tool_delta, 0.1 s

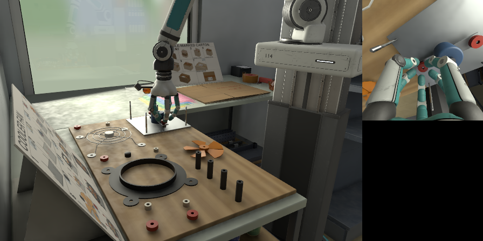R -62 359 1062, 0 100 0, 81 0 58, 31, tips 0 -25 147, 20 -7 146, 12 19 146, -16 17 146, -21 -9 147. Base. Camera 1243, 0 33 94, 100 -1 0

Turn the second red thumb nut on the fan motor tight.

R500501499500500455499t500502500i501500501m501500500r502502500l499501500 B500500500
